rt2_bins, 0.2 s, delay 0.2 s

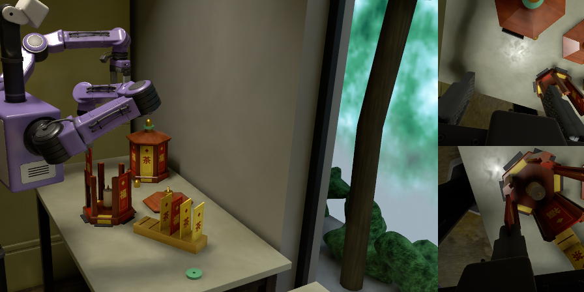R 295 4 280, 0 0 -100, 99 -17 0, 2. L 580 261 437, 0 0 -100, 0 -100 0, 94. Base. Camera -452 -1529 885, 64 70 -32, 75 -66 5

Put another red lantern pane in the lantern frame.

0 127 128 107 128 128 128 254 128 128 128 128 128 128 0 128 128 128
